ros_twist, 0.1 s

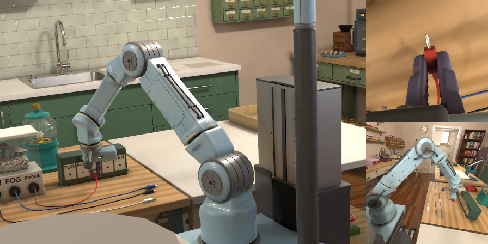R 265 -532 51, -5 -22 -97, -98 19 1, 11. Camera 774 1333 653, -40 -89 -23, -90 42 -6

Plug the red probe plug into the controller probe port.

twist: {linear: {x: 0.056, y: -0.097, z: -0.004}, angular: {x: 0.00, y: 0.00, z: 0.57}}
gripper: {position: 0.000}
